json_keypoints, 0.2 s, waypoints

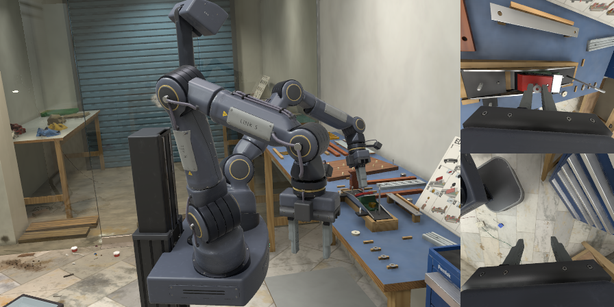R 300 -398 1088, 1 -1 -100, 94 -34 1, 55. L 511 389 966, 11 -41 -90, 22 -88 43, 17. Base. Camera 286 -1227 1499, -16 96 -24, 99 15 -6
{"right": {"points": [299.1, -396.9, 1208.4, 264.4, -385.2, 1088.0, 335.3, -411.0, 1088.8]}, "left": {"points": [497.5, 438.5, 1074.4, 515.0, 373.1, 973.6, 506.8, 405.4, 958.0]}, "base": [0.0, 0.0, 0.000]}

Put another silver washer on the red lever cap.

{"right": {"points": [299.2, -396.7, 1208.4, 264.5, -385.1, 1088.1, 335.4, -410.9, 1088.8]}, "left": {"points": [497.2, 436.0, 1069.5, 512.8, 377.9, 965.1, 508.4, 395.5, 956.6]}, "base": [0.2, 0.0, 0.000]}
